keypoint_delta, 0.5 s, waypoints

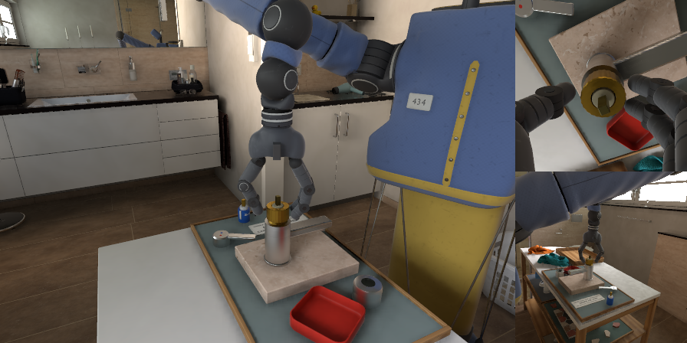R 37 318 626, 1 100 0, 100 -1 -6, 58, tips 0 -41 176, 15 39 178, -15 39 178. Camera 1231, 0 35 94, 100 1 0

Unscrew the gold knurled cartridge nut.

R501500502532498566465501436t500500500i500501500m500500500
